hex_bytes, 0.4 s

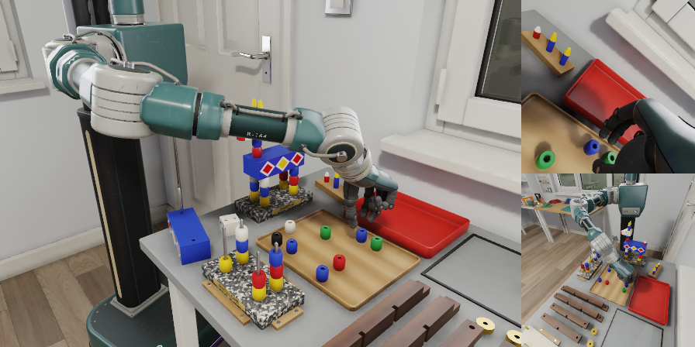R 189 393 657, 0 100 1, 77 -1 63, 26, tips 15 26 124, 24 67 125, 6 68 125, -10 40 66, -22 39 60. Camera 457, 0 41 91, 100 1 0

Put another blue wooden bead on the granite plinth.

82786185E804806854B97800800800800800800800800800800800800800800800
